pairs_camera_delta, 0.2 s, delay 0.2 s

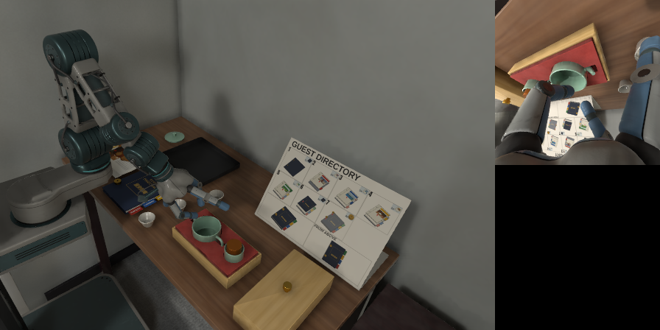R -155 131 1065, 46 66 60, 37 -75 54, 23, tips 0 -21 158, 124 0 138, 0 21 158, -124 0 138. Base. Camera 1651, 7 -81 -59

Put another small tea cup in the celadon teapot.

position x=-36 y=-18 z=+26 rotation rx=+8.2 ry=+11.7 rz=+11.7 grip=+1 thumb thumb_x=+0 thumb_y=+0 thumb_z=+0 index index_x=+0 index_y=+0 index_z=+0 middle middle_x=+0 middle_y=+0 middle_z=+0 ring ring_x=+0 ring_y=+0 ring_z=+0 | base forward=+0 left=+0 turn_left=+0.0
